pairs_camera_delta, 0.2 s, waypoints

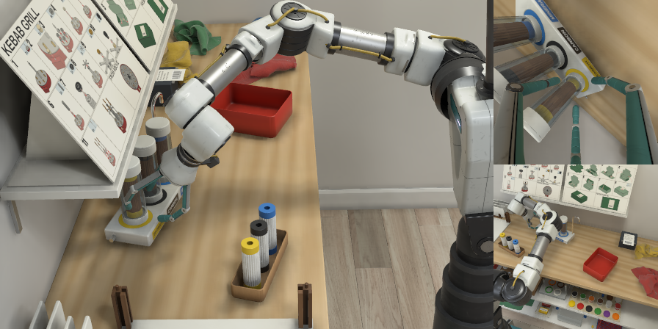R -221 86 1636, -51 51 69, -6 78 -62, 74, tips 0 -43 200, 38 22 200, -38 22 200. Base. Camera 1042, -5 -84 -54

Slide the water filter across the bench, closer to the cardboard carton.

position x=-21 y=-6 z=+10 rotation rx=-0.1 ry=-0.2 rz=+0.1 grip=+1 thumb thumb_x=+0 thumb_y=+0 thumb_z=+0 index index_x=+0 index_y=+0 index_z=+0 middle middle_x=-1 middle_y=+0 middle_z=+0
